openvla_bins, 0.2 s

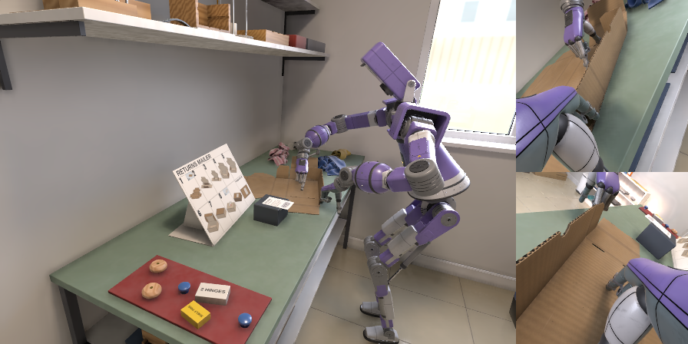R 241 69 1591, -3 94 34, -20 33 -92, 75, tips 15 -15 122, 15 106 123, 6 44 74, -10 40 66. L 326 157 1335, -3 94 35, 49 32 -81, 71, tips 15 12 123, 15 -104 124, 6 -44 75, -10 -40 66. Base. Camera 1410, 2 -94 -34

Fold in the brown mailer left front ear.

128 128 128 128 128 128 159 128 127 127 128 128 128 128 128 128 128 128 128 103 120 134 128 138 132 189 128 128 128 128 128 128 128 128 128 128 128 128 128 128 128
